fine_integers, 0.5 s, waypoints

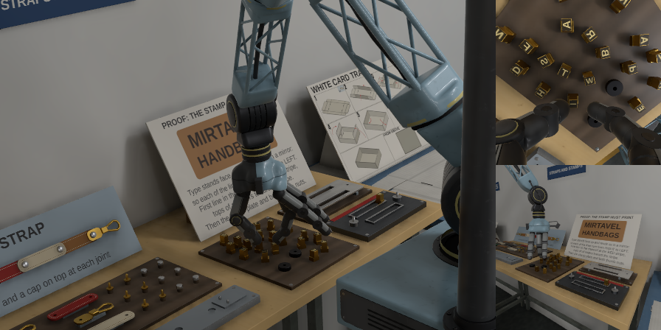R 568 16 59, -3 -4 -100, -69 -73 5, 21, tips 0 -23 176, 30 124 157, 0 21 178, -30 124 157. Base. Camera -606 1071 809, 71 -61 -35, -67 -74 -6
56753,1588,5908,28720,-11406,-197,2076,0,-2285,17573,3034,12436,15698,0,2121,17819,-3034,12402,15737,0,0,0

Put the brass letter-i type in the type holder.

56844,2283,5000,28872,-11200,-208,2052,0,-2258,17569,3034,12398,15734,0,2115,17815,-3034,12403,15730,-5,0,1
